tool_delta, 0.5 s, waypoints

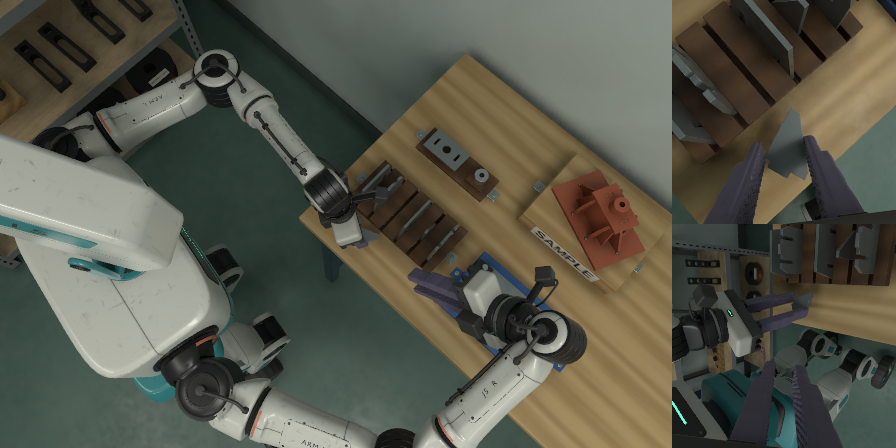R 143 895 147, -57 71 40, 43 68 -59, 19. L 47 1102 289, 26 97 -3, 23 -10 -97, 42. Base. Camera 1155, 0 96 27, 100 0 0

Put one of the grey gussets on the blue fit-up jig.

R501499501500500500500 L507502436454519491490 B500500500
